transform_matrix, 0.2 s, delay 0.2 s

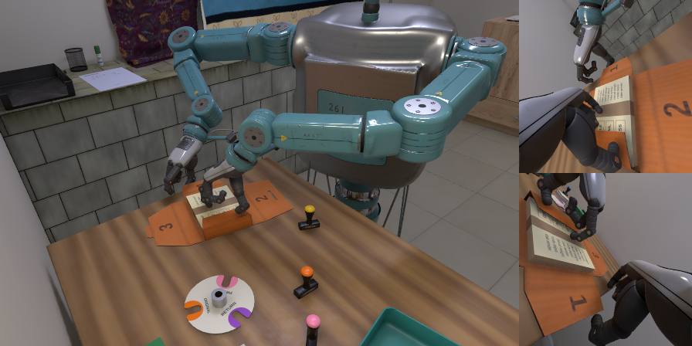R 476 -330 819, 31 -5 -95, 95 9 31, 36, tips 15 12 112, 16 82 113, 6 44 74. L 508 -160 843, 14 11 -98, -8 99 10, 39, tips 13 -12 112, 14 -88 113, 6 -43 74. Base. Camera 1013 247 1339, -72 -45 -53, -51 86 -3
right matrix: -0.065 0.948 0.313 0.476 0.995 0.086 -0.054 -0.330 -0.078 0.308 -0.948 0.819; gripper: 0.036; thumb: 0.015 0.012 0.112; index: 0.016 0.082 0.113; middle: 0.006 0.044 0.074
left matrix: -0.986 -0.084 0.143 0.508 -0.069 0.991 0.112 -0.160 -0.151 0.101 -0.983 0.843; gripper: 0.039; thumb: 0.013 -0.012 0.112; index: 0.014 -0.088 0.113; middle: 0.006 -0.043 0.074
base: 0.000 0.000 0.000

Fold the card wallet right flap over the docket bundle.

right matrix: -0.335 0.911 0.239 0.476 0.942 0.327 0.076 -0.303 -0.009 0.250 -0.968 0.829; index: 0.015 0.082 0.113
left matrix: -0.988 -0.081 0.135 0.509 -0.061 0.988 0.141 -0.158 -0.145 0.131 -0.981 0.831; gripper: 0.040; thumb: 0.014 -0.011 0.112; index: 0.016 -0.090 0.116; middle: 0.006 -0.044 0.074
